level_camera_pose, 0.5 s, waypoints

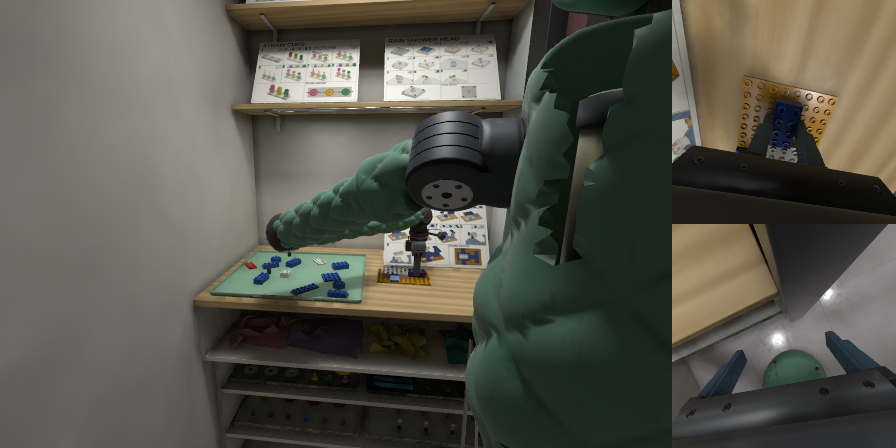R 585 447 780, 11 94 32, 95 0 -32, 110. L 299 442 1165, 0 100 0, -17 0 -99, 30. Base. Camera 472, 0 22 98, 100 0 0
R646612445511594532595500468110 L575611541500600500483500401030 B500500500

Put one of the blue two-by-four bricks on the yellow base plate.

R646612445511594532595500467110 L575613541500600500484500401020 B500499500
